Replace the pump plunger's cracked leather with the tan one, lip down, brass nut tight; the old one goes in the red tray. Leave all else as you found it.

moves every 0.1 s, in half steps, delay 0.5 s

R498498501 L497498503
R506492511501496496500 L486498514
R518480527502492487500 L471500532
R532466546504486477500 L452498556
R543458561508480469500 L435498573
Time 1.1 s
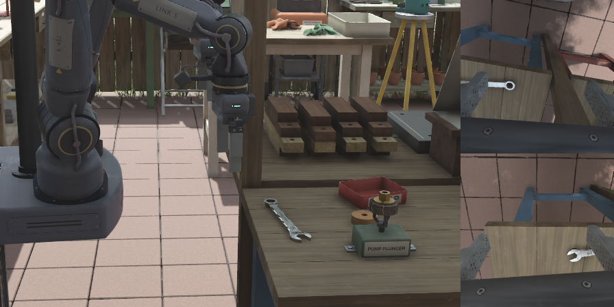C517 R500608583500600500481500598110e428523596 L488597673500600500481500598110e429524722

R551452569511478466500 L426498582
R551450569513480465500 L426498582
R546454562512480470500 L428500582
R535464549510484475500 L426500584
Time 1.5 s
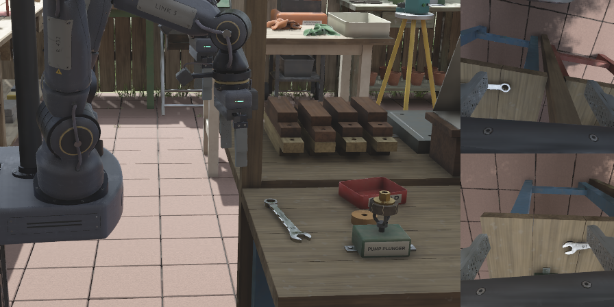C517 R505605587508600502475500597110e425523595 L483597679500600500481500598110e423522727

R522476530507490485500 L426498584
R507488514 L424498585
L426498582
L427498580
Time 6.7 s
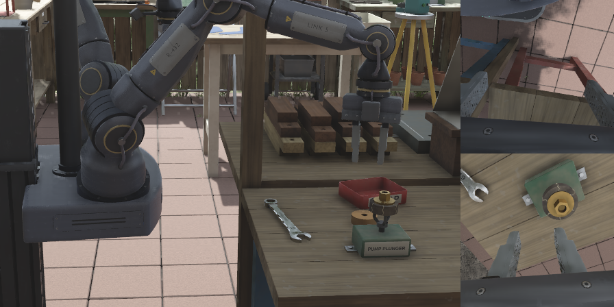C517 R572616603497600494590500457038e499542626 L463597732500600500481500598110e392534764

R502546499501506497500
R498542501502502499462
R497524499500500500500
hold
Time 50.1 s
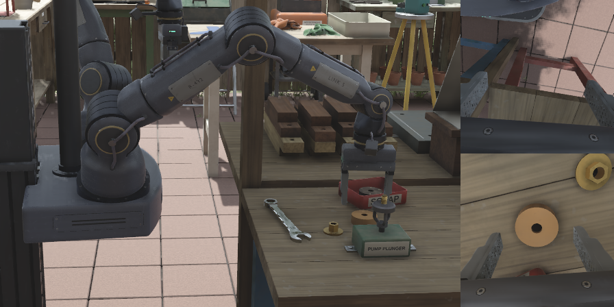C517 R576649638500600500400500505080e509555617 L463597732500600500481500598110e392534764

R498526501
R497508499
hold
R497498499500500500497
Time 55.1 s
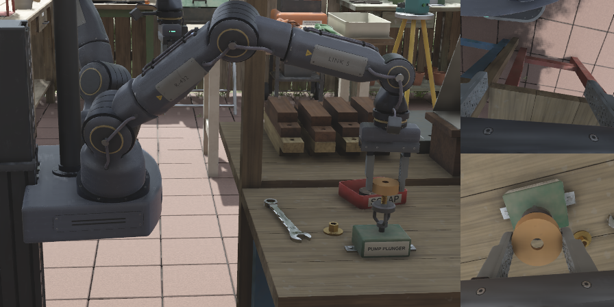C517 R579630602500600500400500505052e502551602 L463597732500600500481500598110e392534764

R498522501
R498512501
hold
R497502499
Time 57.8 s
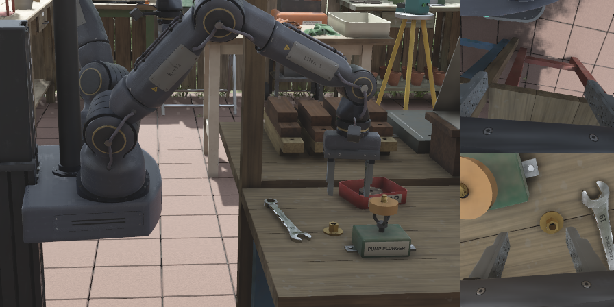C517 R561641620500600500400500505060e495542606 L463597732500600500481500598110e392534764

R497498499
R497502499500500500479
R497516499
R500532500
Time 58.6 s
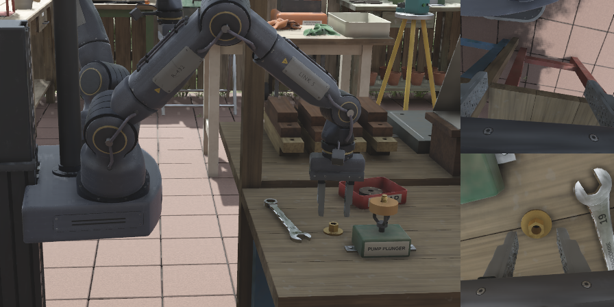C517 R557652624500600500400500505036e498545607 L462597732500600500481500598110e392534764

hold
R498498501502500499464
hold
R500498500500500500500
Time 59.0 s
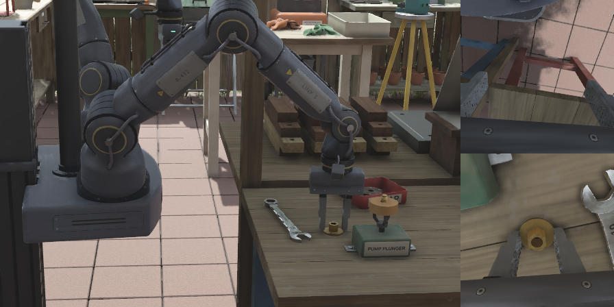C517 R558659624500600500400500505036e502548607 L463597732500600500481500598110e392534764

R498498501
hold
hold
hold
hold
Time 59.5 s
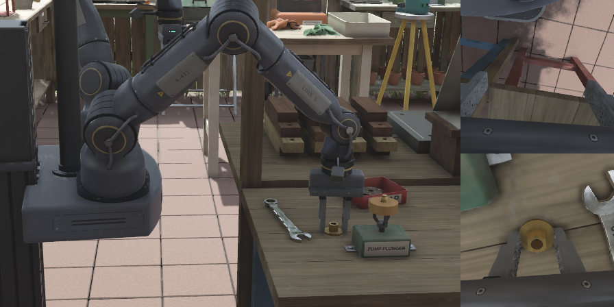C517 R558659624500600500400500505026e502548607 L463597732500600500481500598110e392534764

R499478498
R499454498
R501440497500496500500
R506438494500488500500
R513444484500478500500
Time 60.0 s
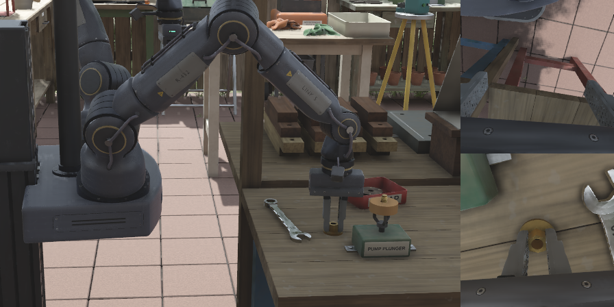C517 R558659624500600500400500505018e501548607 L463597732500600500481500598110e392534764

R518450479500470500500
R521454475500464500500
R521456475500464500500
R523458475500464500500
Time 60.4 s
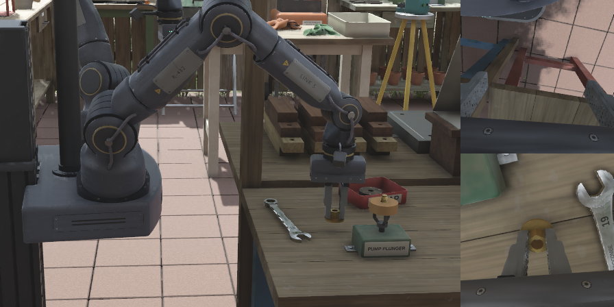C517 R558648623500600500400500501018e497544606 L462597732500600500481500598110e392534764

R523458475499464498500
R523460475499464498500
R524460472500464500500
R527466469500464500500
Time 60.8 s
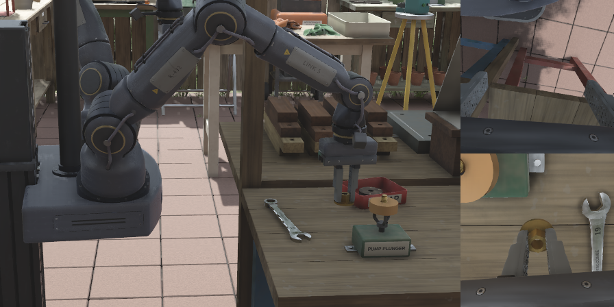C517 R563638618500600500403500476018e495543603 L463597732500600500481500598110e392534764

R529472468500462500500
R530482466500464500500
R531492468500464500500
R528502471499468498500
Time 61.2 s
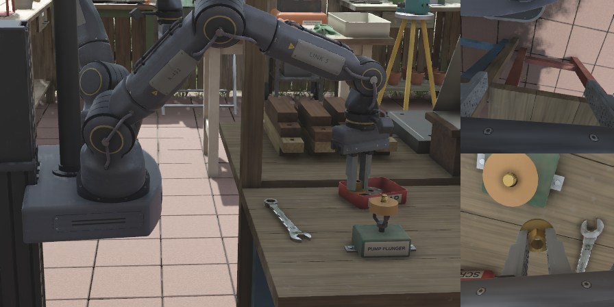C517 R568630612500600500413500451018e495545600 L462597732500600500481500598110e392534764

R522508477499474498500
R512504485
R502500493500496500500
R498498501
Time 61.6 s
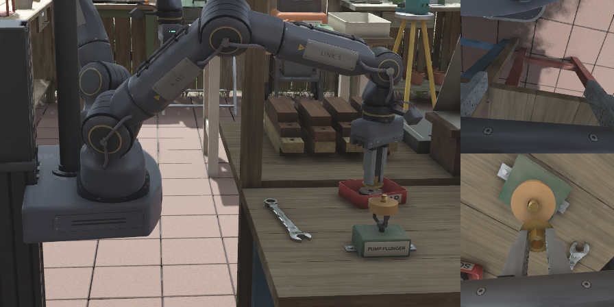C517 R575626605499600500429500429018e499550598 L463597732500600500481500598110e392534764

hold
R498498501
hold
hold
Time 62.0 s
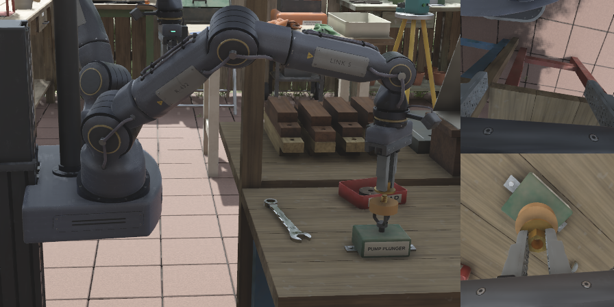C517 R579627602500600500438500421018e502553597 L463597731500600500481500598110e392534764

R498496501
hold
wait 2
R497508499
R498518501
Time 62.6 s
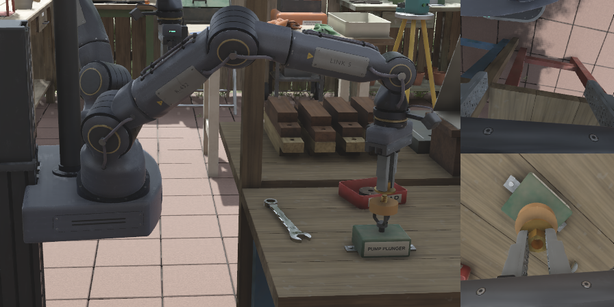C517 R578627602500600500438500421018e502553598 L463597731500600500481500598110e392534764

R498522501
R498518501
R496510499
hold
hold
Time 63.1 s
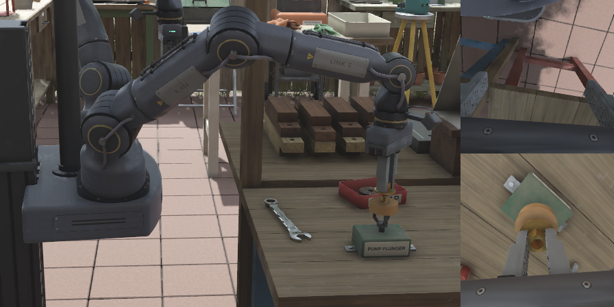C517 R578629602500600500438500421018e502553597 L463597731500600500481500598110e392534764

R496502501500548500500
R496502501500596500500
R496502501500616500500
R496502499500620500500
R496502499500618500500
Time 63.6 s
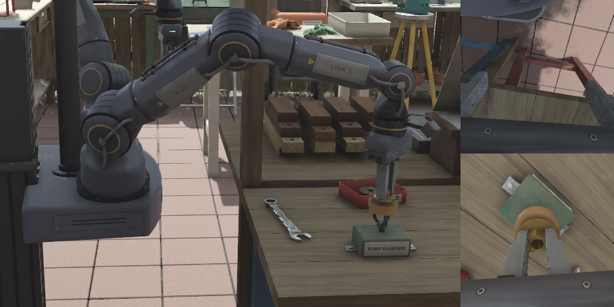C517 R579631602500600500438500421018e503554597 L463597732500600500481500598110e392534764

R496502499500620500500
R497502499500620500500
R497502499500620500500
R497502499500620500500
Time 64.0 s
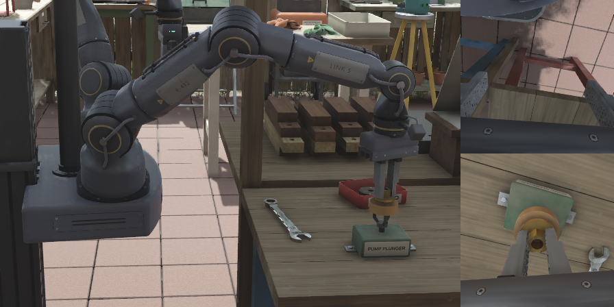C517 R579631602500600500403500476018e503552601 L463597732500600500481500598110e392534764

R497502499500620500500
R497500499500620500500
R497500499500620500500
R497500499500618500500
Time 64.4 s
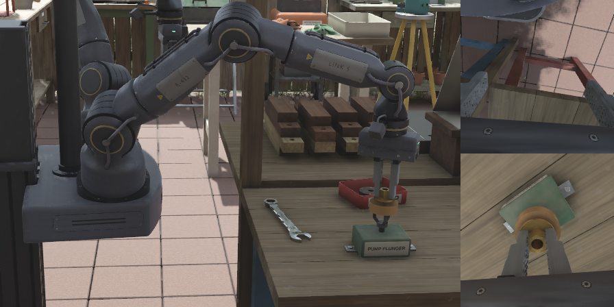C517 R579631602500600500419500559018e503551605 L462597732500600500481500598110e392534764

R497500499500616500500
R497500499500620500500
R497500499502618499500
R497500499502618499500
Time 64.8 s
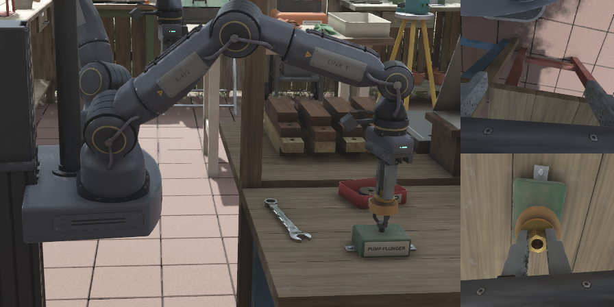C517 R579631602500600500494500600018e504550610 L463597732500600500481500598110e392534764

R497500499500618500500
R497500499500620500500
R497500499500618500500e507502531
R497500499500616500500
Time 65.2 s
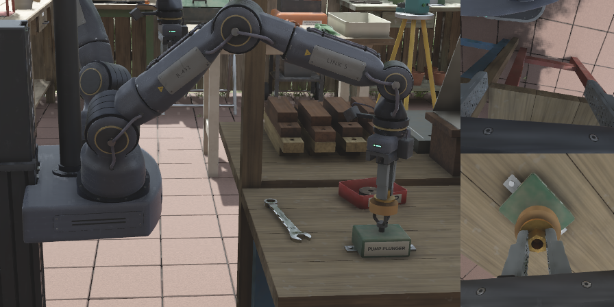C517 R579632602500600500572500569018e505549615 L463597732500600500481500598110e392534764

R497500499500618500500
R497500499500616500500
R497498499500612500500
R497498499500570500500
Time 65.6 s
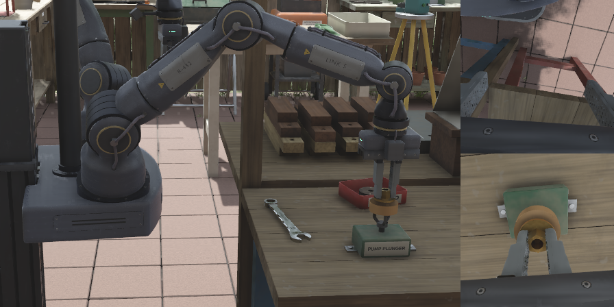C517 R579632602500600500599500489018e506550620 L463597732500600500481500598110e392534764

R497498499499526498500
hold
hold
R497498499500500500514
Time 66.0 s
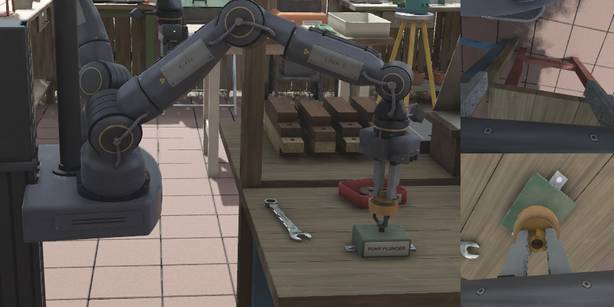C517 R579632602500600500556500417018e507551626 L463597732500600500481500598110e392533764

hold
hold
hold
R498500501500490500500
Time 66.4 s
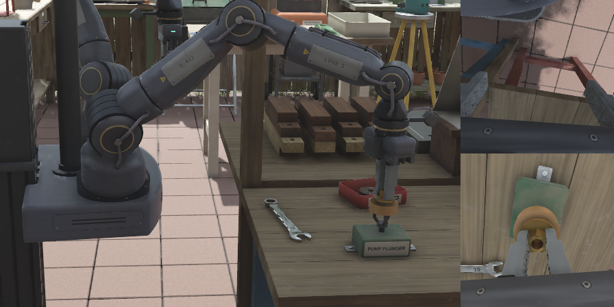C517 R579632602500600500537500407018e507551626 L463597732500600500481500598110e392533764

R498496501500450500500
R498494501500408500500
R498494501500388500500
R498496501500384500500
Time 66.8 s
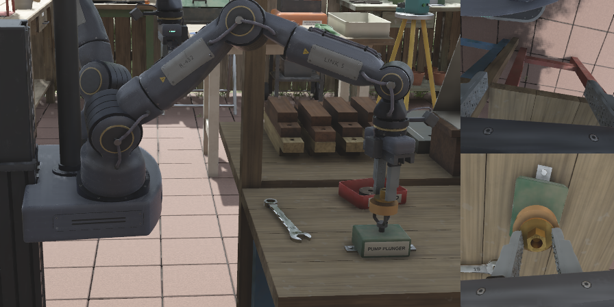C517 R578632602500600500537500407032e507551626 L462597732500600500481500598110e392533764

R497498499500382500500
R497498499500384500500
R498498501500384500500
R498498501502382499500
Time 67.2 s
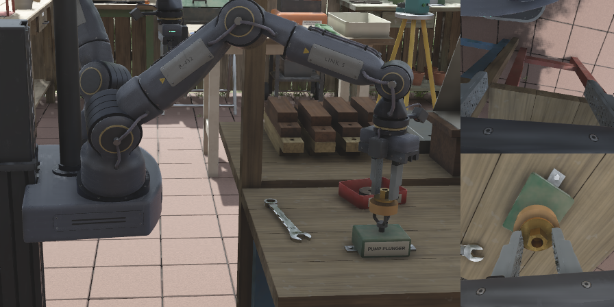C517 R578631602500600500581500441032e506550623 L463597732500600500481500598110e392533764

R498498501502380499500
R497498499500382500500
R498498501500382500500
R498498501500382500500
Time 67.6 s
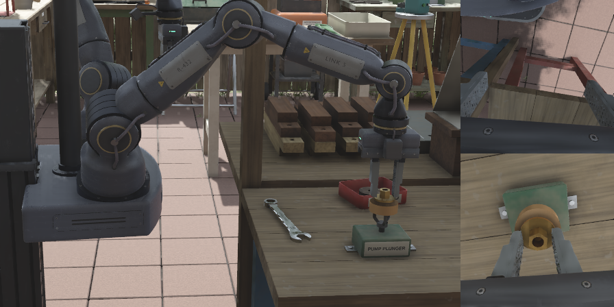C517 R578631602500600500597500524032e505549618 L463597732500600500481500598110e392533764

R497498499499384498500
R497498499499382498500
R498498501500384500500
R498498501498380501500
